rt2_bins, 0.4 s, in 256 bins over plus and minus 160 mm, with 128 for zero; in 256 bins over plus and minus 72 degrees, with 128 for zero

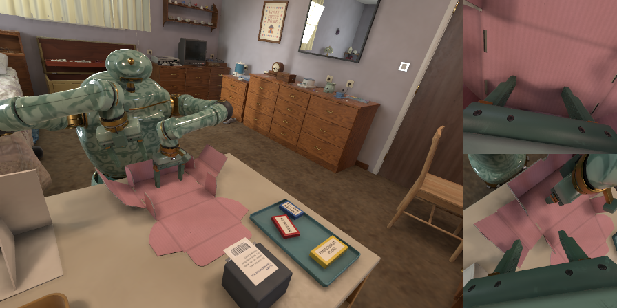R 565 -147 165, -2 27 -96, 37 89 25, 70. L 527 4 15, 0 0 -100, 1 -100 0, 86. Base. Camera 1230 -381 550, -64 63 -45, 65 75 13

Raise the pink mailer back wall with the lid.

0 156 115 110 115 141 78 23 128 128 128 128 128 128 55 128 128 128
